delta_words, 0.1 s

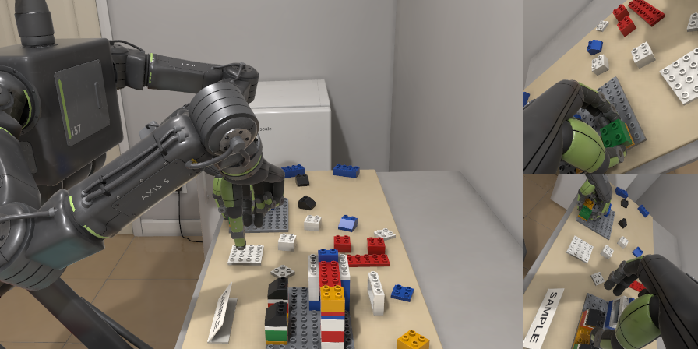R -39 338 647, 1 100 0, 24 -1 97, 51, tips 15 14 124, 24 80 125, 6 80 125, -10 41 66, -21 39 60. L -76 468 967, 2 100 -1, -100 2 4, 25, tips 14 -25 124, 23 -65 125, 6 -65 124, -10 -43 56, -22 -42 51. Base. Camera 1312, -2 36 93, 100 5 0

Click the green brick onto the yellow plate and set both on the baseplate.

R right 1 down 1 tipaway 0 open 1t500500500i500500500m500500500r500500500l500500499 L left 1 down 13 away 1 tipleft 1 close 15t505465487i498515495m500514495r500500500l501500501 B500500500
